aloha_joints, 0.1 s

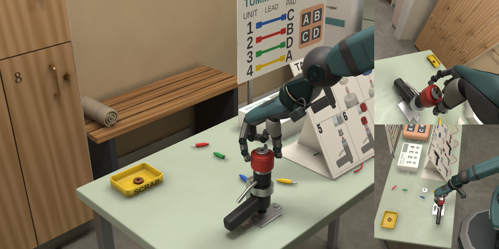R joints -20 -5 126 22 0, 473 164 157, 0 0 -100, 94 33 0, 19, tips -7 22 124, 36 69 126, 6 43 70. Torso joints 488. Camera -244 815 704, 75 -49 -44, -57 -82 -5
[-0.344, -0.091, 2.196, 0.390, 0.003, 0.20, -0.007, 0.022, 0.124, 0.036, 0.069, 0.126, 0.006, 0.043, 0.070, 0.488]

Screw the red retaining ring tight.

[-0.344, -0.091, 2.196, 0.389, 0.003, 0.01, 0.002, 0.034, 0.125, 0.030, 0.058, 0.124, 0.006, 0.043, 0.070, 0.488]
